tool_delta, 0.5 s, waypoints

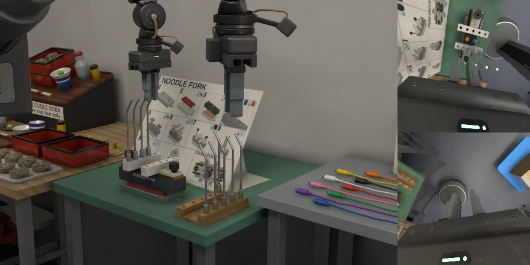R 57 198 968, -1 100 0, 17 0 -99, 28. L -127 287 1552, 0 100 0, -67 0 -74, 13. Base. Camera 549, 0 24 97, 100 0 0

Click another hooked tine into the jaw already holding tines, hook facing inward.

R500500500 L515497482499499469507 B500500500
